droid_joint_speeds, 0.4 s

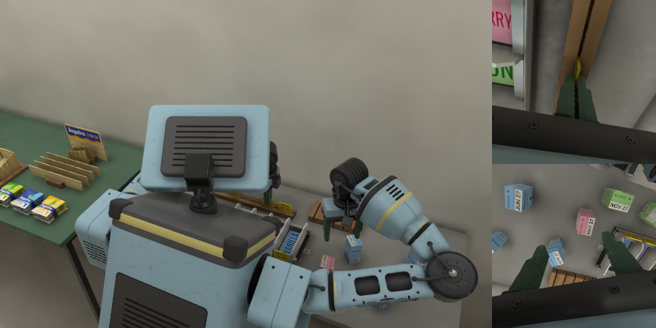R joints 152 71 -90 134 -61 104 -144, 330 -297 234, 0 0 -100, -51 86 0, 72. L joints 121 12 -96 75 93 -85 -27, 567 30 48, 0 0 -100, 100 -1 0, 2. Torso joints 370. Base. Camera -495 -457 1104, 70 38 -61, 44 -90 -5

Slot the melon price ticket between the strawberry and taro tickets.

[-0.14, -0.35, -0.10, -0.13, -0.16, -0.22, 0.44, 0.62, 0.20, 0.08, 0.06, 0.19, 0.15, -0.14, 0.11, 1.00, 0.001, 0.000, 0.000, 0.000]
